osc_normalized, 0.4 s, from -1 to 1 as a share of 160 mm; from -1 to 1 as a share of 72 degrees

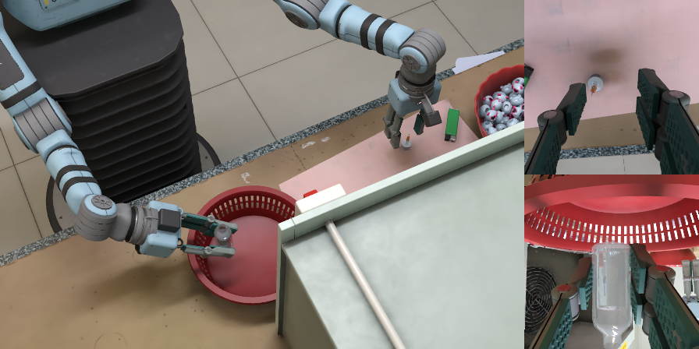R 549 52 109, 36 81 -46, -91 41 0, 29. L 482 476 90, 4 2 -100, -10 -99 -2, 45. Camera 1103 -139 1304, -46 22 -86, 44 90 -1

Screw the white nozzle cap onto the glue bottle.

[0.000, 0.000, 0.000, 0.000, 0.000, 0.000, 1.00, -0.072, 0.134, -0.097, -0.010, -0.006, 0.241, 0.25]
